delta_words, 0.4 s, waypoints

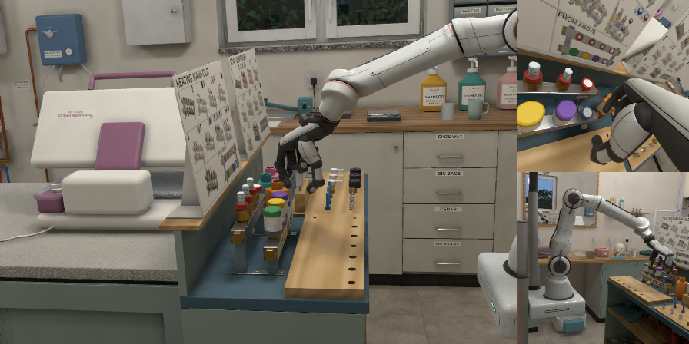R 83 437 1518, -1 100 1, -65 -1 76, 37, tips 21 26 166, 22 108 169, 9 61 98, -14 58 85, -31 57 77. Base. Camera 1435, -1 25 97, 100 5 0

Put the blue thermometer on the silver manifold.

R right 65 up 25 away 7 tipnear 1 ccw 16 open 20t502487510i500514509m500501507r500499508l500499507 B500500500
